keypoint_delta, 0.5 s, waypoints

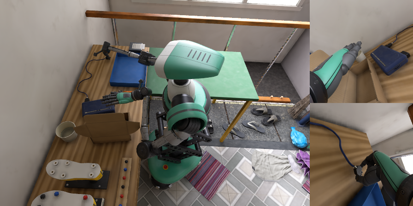R -383 1057 1326, 19 97 17, -56 -4 82, 16, tips 15 25 125, 15 68 126, 7 45 63, -10 42 57, -22 42 51. L -201 928 701, -44 90 -3, 90 44 7, 29, tips 56 -104 74, 27 -143 97, 5 -153 102, -18 -145 98, -40 -122 85. Base. Camera 1094, 3 79 61, 100 -3 0

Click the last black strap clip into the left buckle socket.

R509495458452506478485507460t501512497i502489497m500500500r500500500l500500500 L500500500t501500500i500500500m500500501r500500500l500501501 B500500500
